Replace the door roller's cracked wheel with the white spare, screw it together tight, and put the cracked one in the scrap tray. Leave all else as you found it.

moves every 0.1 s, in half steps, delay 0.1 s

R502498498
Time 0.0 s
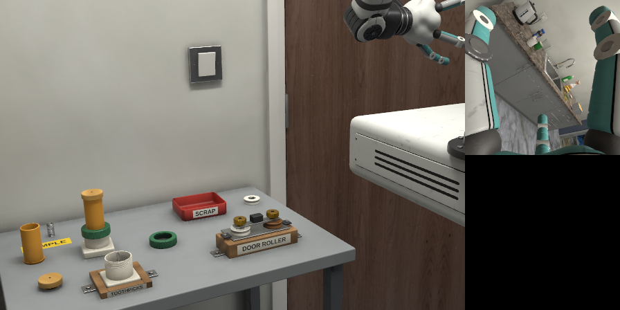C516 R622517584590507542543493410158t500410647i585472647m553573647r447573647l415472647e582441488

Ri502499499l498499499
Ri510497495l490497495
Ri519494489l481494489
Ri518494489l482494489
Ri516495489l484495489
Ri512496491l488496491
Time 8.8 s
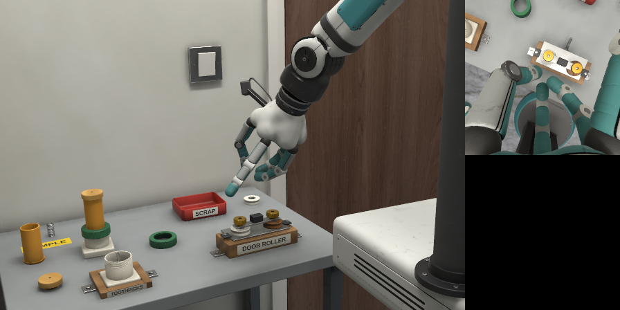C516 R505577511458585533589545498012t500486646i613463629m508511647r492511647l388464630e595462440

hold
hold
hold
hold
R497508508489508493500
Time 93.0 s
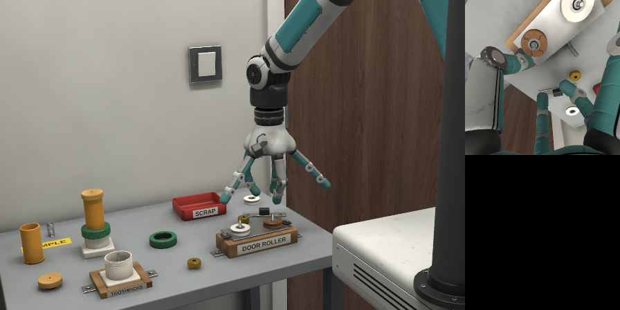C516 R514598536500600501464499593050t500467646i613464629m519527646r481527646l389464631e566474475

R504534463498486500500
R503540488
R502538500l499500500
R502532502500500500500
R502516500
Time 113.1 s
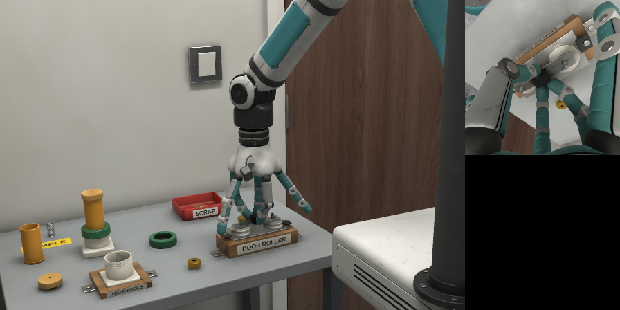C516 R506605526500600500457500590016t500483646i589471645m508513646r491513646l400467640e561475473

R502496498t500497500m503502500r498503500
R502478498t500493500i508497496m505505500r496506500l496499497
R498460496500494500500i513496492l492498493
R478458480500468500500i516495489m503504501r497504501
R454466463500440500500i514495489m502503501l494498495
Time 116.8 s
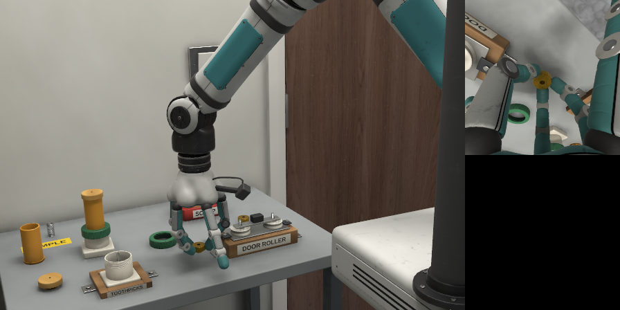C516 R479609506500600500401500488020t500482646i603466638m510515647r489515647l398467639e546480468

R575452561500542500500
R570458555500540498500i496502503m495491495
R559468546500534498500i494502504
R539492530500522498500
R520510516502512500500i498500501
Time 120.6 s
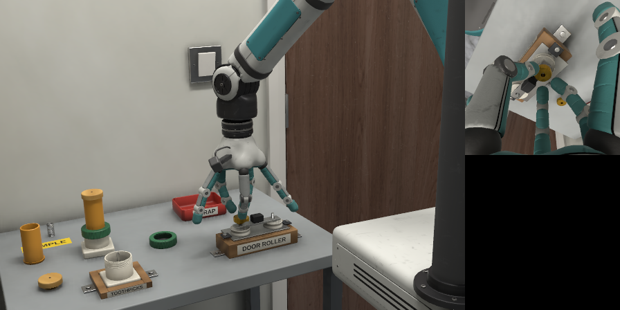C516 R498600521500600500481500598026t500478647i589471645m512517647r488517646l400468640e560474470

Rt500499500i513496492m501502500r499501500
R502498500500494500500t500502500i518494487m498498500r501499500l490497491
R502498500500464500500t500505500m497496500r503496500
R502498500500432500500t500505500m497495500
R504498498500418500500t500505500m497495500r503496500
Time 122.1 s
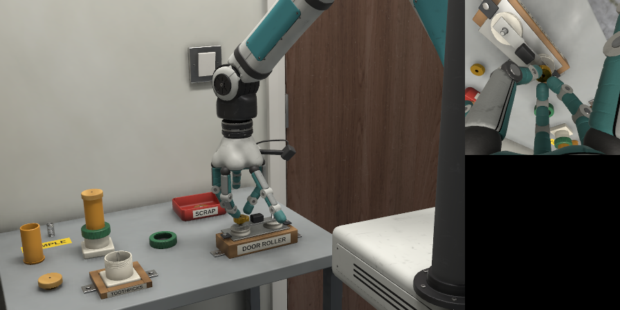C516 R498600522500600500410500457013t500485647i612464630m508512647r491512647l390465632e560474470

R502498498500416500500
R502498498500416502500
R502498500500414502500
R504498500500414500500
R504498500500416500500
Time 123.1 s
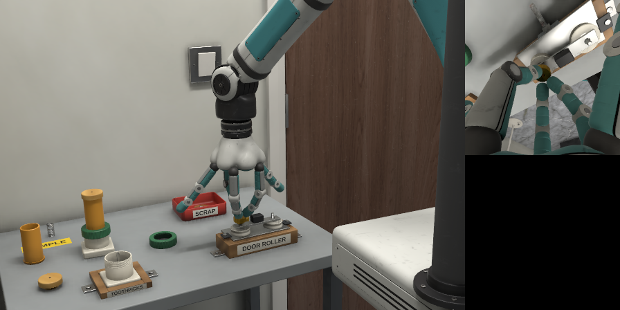C516 R498600522500600500549500413013t500485647i612464630m508512647r491512647l390465632e559474470

R502514500500490500500
R502510498500542500500
R502508500500584500500r500499500
R502508500500602500500
R502508500500606500500
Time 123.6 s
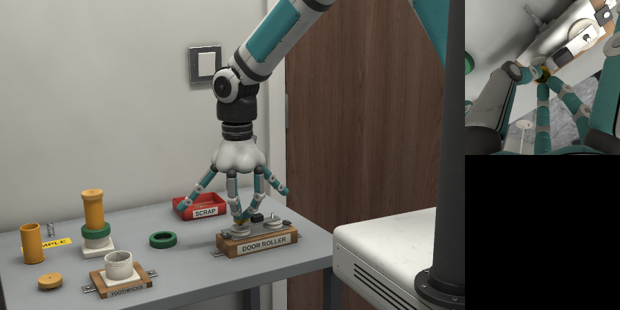C516 R498601521500600500523500403013t500486647i612464630m509511647r492512647l390465632e559475471

R502508500502606500500t500501500
R502508500500606500500
R504508500500606500500r499498500
R504508500500608498500m498500499r498498500
R504508500500606498500
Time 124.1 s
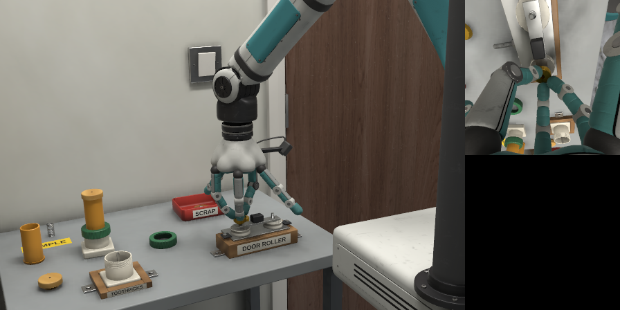C516 R498601521500600500431500427012t500486647i612464630m509511647r493512647l390465632e559474470

R504508500500606500500
R504508500500606500500m498500500
R504506500500606500500r498497500
R504506500500606500500t500500499
R504508500500606500500
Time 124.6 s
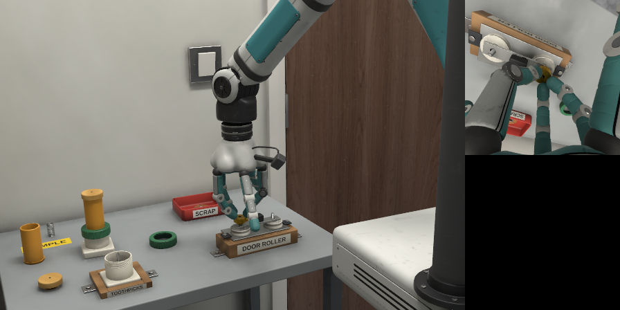C516 R498601521500600500402500518012t500486647i612464630m508511646r492512647l390465632e559474470

R504508500500606500500r497497500
R506506499498606500500
R506506497498606500500
R506506497500606498500
R506506497500606498500
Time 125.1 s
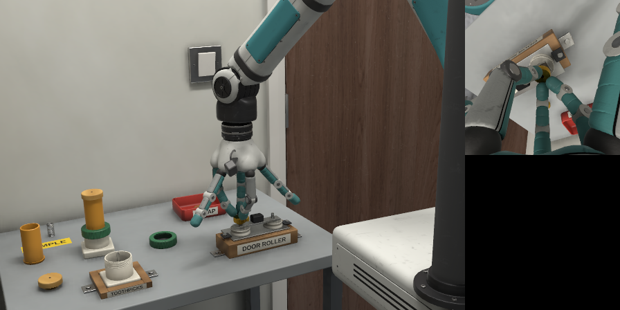C516 R498601522500600500461500592011t500486646i612464630m508510646r492511646l390465632e559475470

R506506497498606500500t500500501m500502501
R504506498498608500500
R504506496500608500500
R504506496500606500500
R504506498500606500500
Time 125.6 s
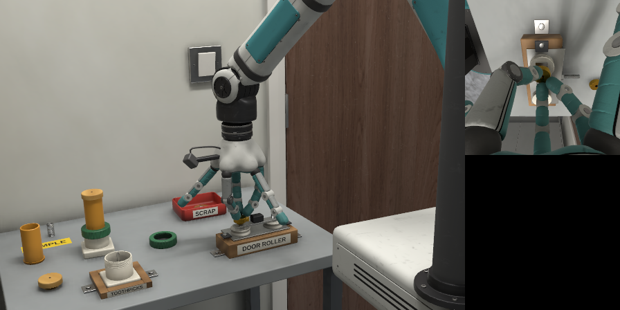C516 R498601522500600500557500582011t500487646i612464630m507511646r491511647l390465632e559475471

R504506498500606500500m501502501
R502506498500606500500
R502506498500606500500
R502506498500606500500
R502506498500606500500t500499501m502502501r499499500
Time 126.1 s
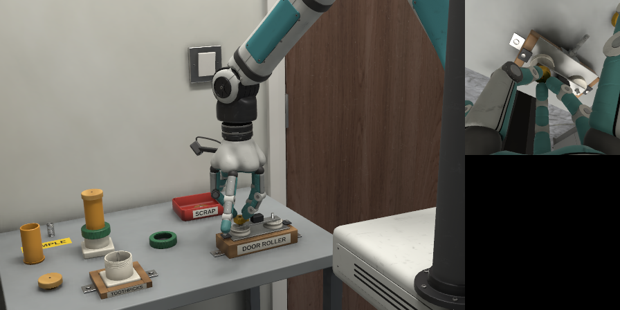C516 R498601522500600500600500497011t500487646i612464630m507511646r491511647l390465632e559475471

R502502498500578500500
R502494498500536500500
R502492500t500498501
Rm500499500r501500500
Rt500500499r501501500
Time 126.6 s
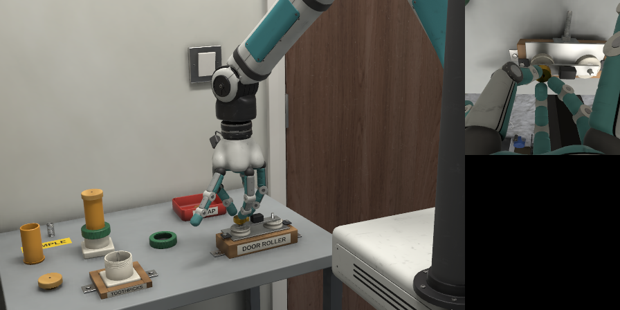C516 R498600522500600500589500454013t500486647i612464630m509513647r490510647l390465632e559474470

hold
Rr501501500
R504498498500472500500
R504498498500430500500
R502498500500404502500
R502498500500398502500
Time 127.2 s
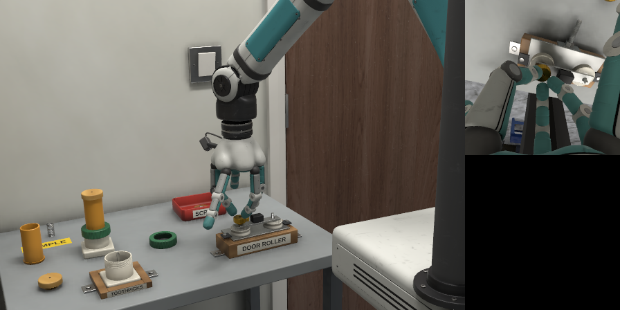C516 R498600521500600500599500487012t500486646i612464630m509512647r492511647l390465632e559474470

R502498500500396500500
R502498498500396500500
R502498498500396500500
R504498500500396500500
R504498500500396500500
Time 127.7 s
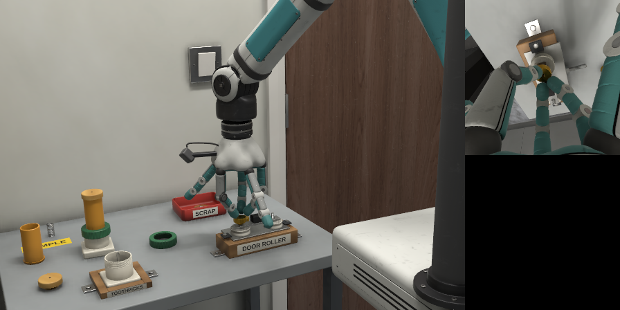C516 R498600521500600500565500576012t500486646i612464630m509512647r492511647l390465632e559474470

R502498500500398500500
R502498498500398500500
R502498498500396500500
R502498500500396500500
R502498500498396500500
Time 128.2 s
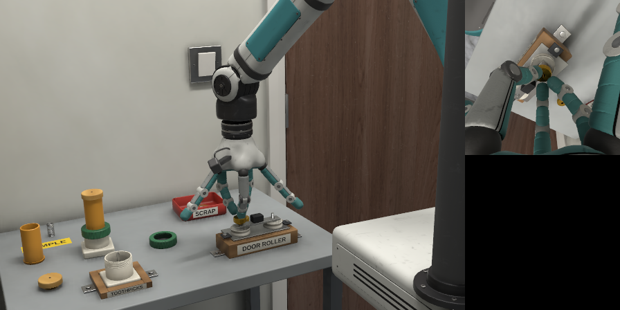C516 R498600521500600500472500596012t500486646i612464630m509512647r492511647l390465632e559474470

R504498500498396500500
R504498500500396500500
R502498498500396500500
R502498498500396500500
R502498500500396500500
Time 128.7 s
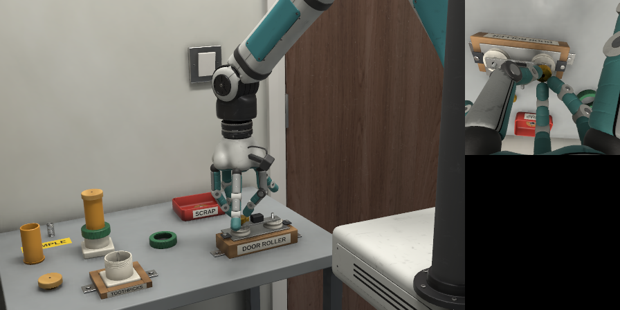C516 R498600521500600500404500528012t500486646i612464630m509512647r492511647l390465632e559474470

R502498500500398500500
R502498498500398502500
R504498498500396502500
R504498500500396500500
R502498500500396500500
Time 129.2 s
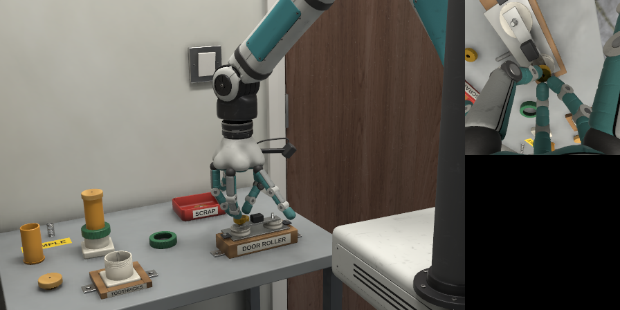C516 R498600522500600500424500435012t500486646i612464630m509512647r492511647l390465632e560474470

R502498498500396500500
R502498498500396500500
R502498498500396500500
R504498500500396500500
R504498500500398502500
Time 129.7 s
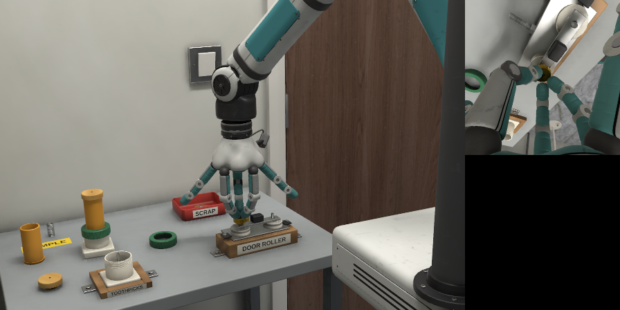C516 R498600521501600500513500401012t500486646i612464630m509512647r492511647l390465632e559474470

R502500500500410502500
R502508500500448500500
R502512498500498500500
R502510500500552500500
R504508502502590500500
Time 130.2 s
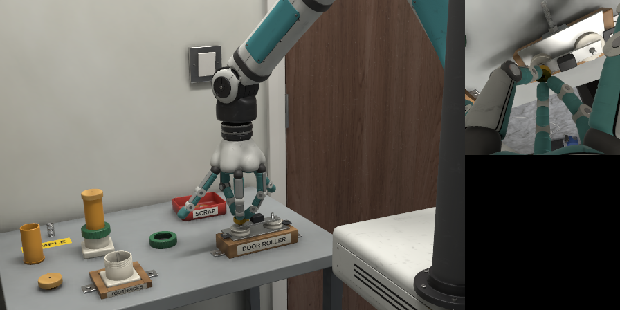C516 R498601521500600500554500416011t500486646i612464630m509511647r493511645l390465632e559475471

R504508502502604500500r498501502
R502508500500606500500m499500499
R504508502500606500500r497502503
R504508502500606500500t500500501
R504508500500606498500r497503503
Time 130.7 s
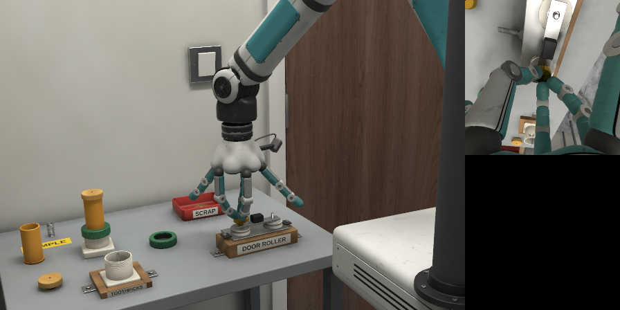C516 R498601521499600500461500408010t500486646i612464630m508512646r493510645l390465632e559475471

R504508500500606498500r496503503
R504508500500606498500r496504503
R506508499500608500500
R504508500500608500500t500499500r495504504
R504508500500606498500r494504504
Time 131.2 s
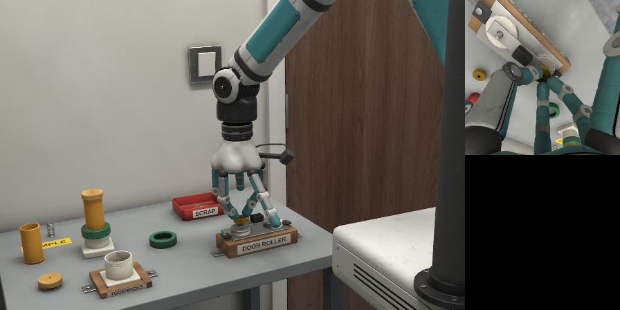C516 R498601522499600500401499483010t500487647i612464630m508512646r494510645l390465632e559474470

R504508498500606498500
R506508497500606500500r493505504
R506508497498606500500
R506508497498606500500r493506504
R506508497498606500500r493507505
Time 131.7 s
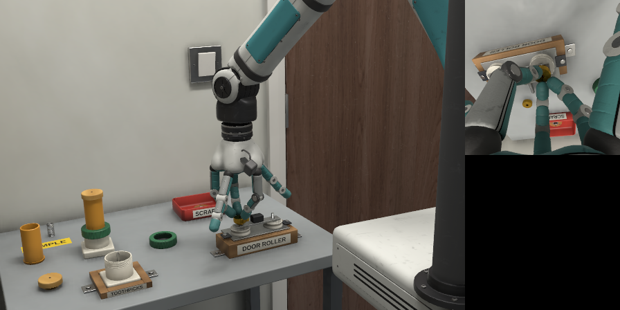C516 R498601522500600500432499573011t500486646i612464630m508512646r493510645l390465632e559474470

R504508498498606500500
R504508498498608498500r493507505
R504508498498606498500r492507505
R504508498500606500500r492508505
R506508497500606500500
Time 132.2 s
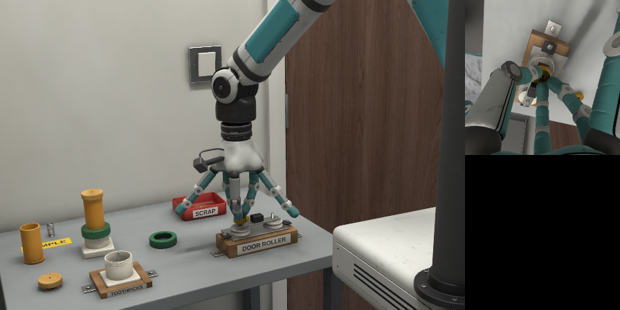C516 R498601522500600500524500597011t500486647i612464630m508512646r492510646l390465632e559475471

R506508497498606500500
R504508498498608500500r492508506
R504508498500608500500
R504508498500606500500r491509506
R504508498500606502500
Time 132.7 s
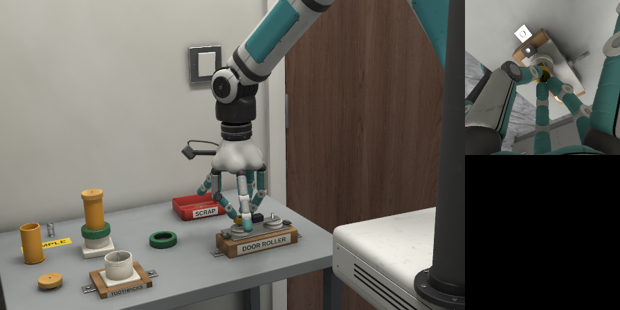C516 R498601522501600500595499532011t500486647i612464630m508512646r493510646l390465632e559475471

R504508498500606502500
R504508496500604500500
R504504498500570500500
R504496498500528500500r491509505
R504494496r491509505
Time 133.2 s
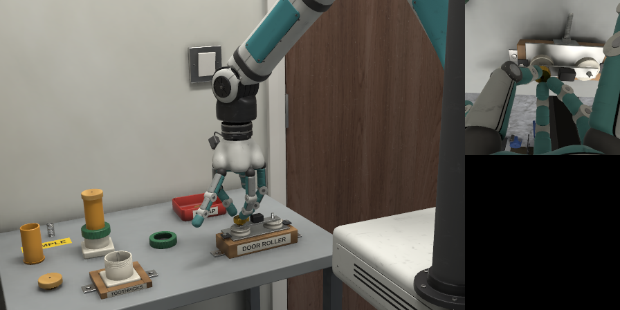C516 R498601522500600500589500455012t500486647i612464630m508512646r492511647l390465632e559475471

Rr497504502
Rr505495497
Rr507493496
R502498500500498500500
R502498500500466500500r503497498
